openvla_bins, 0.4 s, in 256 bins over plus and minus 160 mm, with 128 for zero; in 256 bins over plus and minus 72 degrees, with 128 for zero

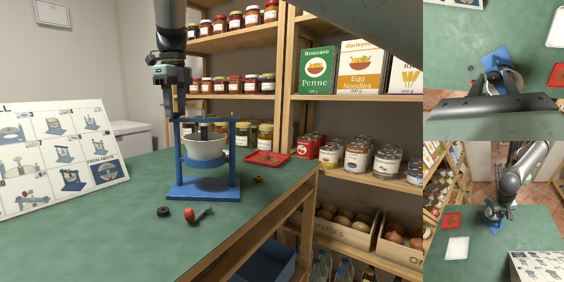R -99 -80 627, 2 97 22, 51 -20 84, 42. Base. Camera 292, -2 -97 -22

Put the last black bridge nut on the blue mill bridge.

124 109 103 128 103 122 97 128 128 128
